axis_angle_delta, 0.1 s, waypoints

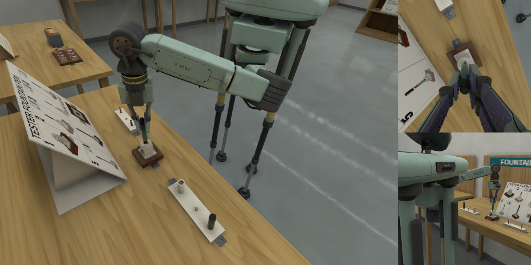R 700 -185 146, 0 0 -100, -61 79 0, 14. Camera 1072 164 569, -68 -29 -67, -44 89 6

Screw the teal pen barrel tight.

position: 0.1 0.0 0.0; gripper: 3.0
